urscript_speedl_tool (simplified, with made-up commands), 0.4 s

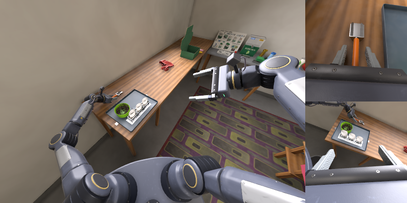R 186 285 336, -69 59 42, 27 -33 91, 110. L -349 697 651, 41 61 68, 85 1 -52, 45. Base. Camera 719, 1 76 65, 100 -2 0

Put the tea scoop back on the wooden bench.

right: speedl(in_tool([0.000, 0.000, 0.000, 0.00, 0.00, 0.00]), a=5)
right: rq_move(0)
left: speedl(in_tool([0.006, 0.001, -0.021, 0.00, 0.00, 0.00]), a=5)
left: rq_move(151)
set_base([0.000, 0.000, 0.000])
